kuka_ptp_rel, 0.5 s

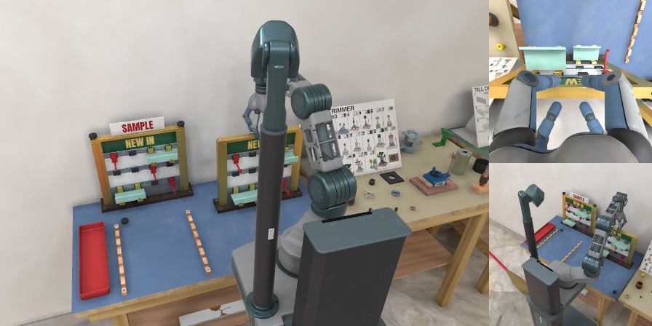R joints 50 -60 27 67 0 87 -37, 598 -46 343, 0 0 -100, 67 74 0, 59, tips 0 -39 158, 39 0 157, 0 39 157, -39 0 158. Torso joints 594. Base. Camera -700 415 1096, 80 -24 -55, -28 -96 2

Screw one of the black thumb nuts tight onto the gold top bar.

PTP_REL {A1 14.74, A2 -16.69, A3 -13.45, A4 23.10, A5 1.43, A6 -9.54, A7 -22.51}
GRIP(44.7)
SET_thumb({thumb_x 0.0, thumb_y 8.7, thumb_z 0.7})
SET_index({index_x -8.5, index_y 0.0, index_z 0.2})
SET_middle({middle_x 0.0, middle_y -8.6, middle_z 0.6})
SET_ring({ring_x 8.4, ring_y 0.0, ring_z 0.0})
